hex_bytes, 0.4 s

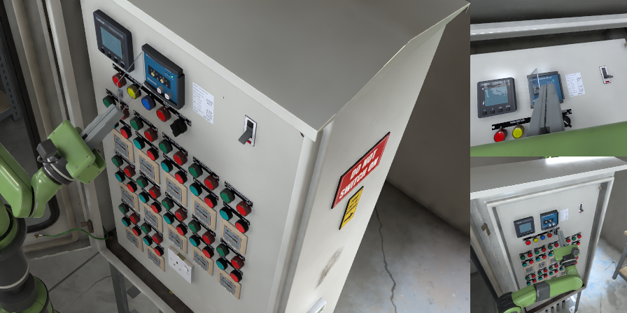R -151 822 778, 68 -54 50, 57 -5 -82, 0. Camera 2314, 4 77 63, 100 -6 0

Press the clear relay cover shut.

8745B684487172E856FF4
